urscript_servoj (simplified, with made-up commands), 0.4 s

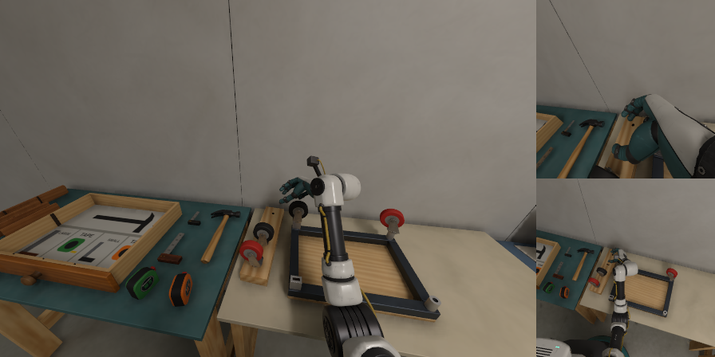R joints 53 4 95 30 -86 46, 682 -139 215, 21 74 -63, 96 -27 0, 52, tips 15 13 124, 24 80 125, 6 81 125, -10 40 66, -21 39 60. Torso joints 248. Base. Camera 148 -14 572, 88 -11 -47, -12 -99 1
servoj([0.9309, 0.0767, 1.6583, 0.5249, -1.4946, 0.7942])
rq_move(116)
set_thumb([0.015, 0.013, 0.124])
set_index([0.024, 0.080, 0.125])
set_middle([0.006, 0.081, 0.125])
set_ring([-0.010, 0.040, 0.066])
set_little([-0.021, 0.039, 0.060])
set_torso([0.248])
set_base([0.000, 0.000, 0.0000])

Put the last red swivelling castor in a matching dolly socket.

servoj([0.9307, 0.0661, 1.6662, 0.5123, -1.5020, 0.7937])
rq_move(115)
set_index([0.024, 0.081, 0.125])
set_little([-0.022, 0.039, 0.059])
set_base([-0.006, 0.015, -0.0189])
